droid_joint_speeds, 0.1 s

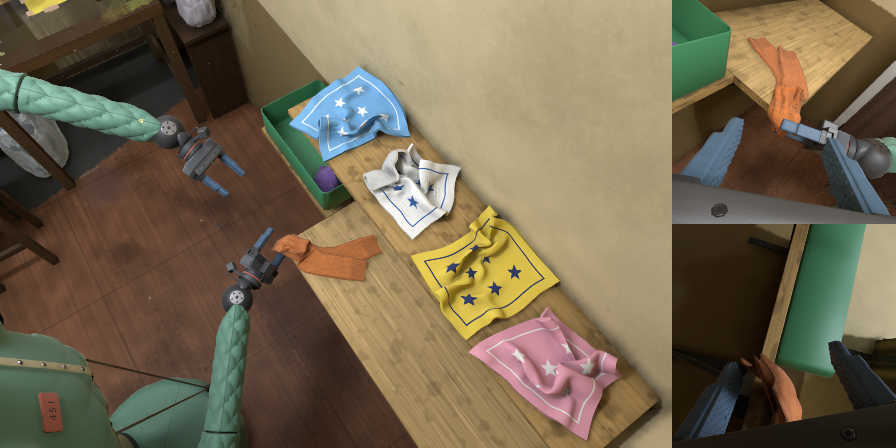R joints 10 6 -53 95 112 27 139, 679 227 776, 89 46 0, -22 43 87, 77. L joints 72 82 -99 115 -32 26 -75, 644 371 943, 38 -80 -47, -86 -49 15, 70. Torso joints 744. Base. Camera 525 -362 2079, 23 37 -90, 83 -55 -2

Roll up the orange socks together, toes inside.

[-0.01, -0.05, 0.01, 0.00, 0.02, 0.00, 0.02, 0.33, 0.00, 0.00, 0.00, 0.00, 0.00, 0.00, 0.00, 0.36, 0.000, 0.000, 0.000, 0.00]
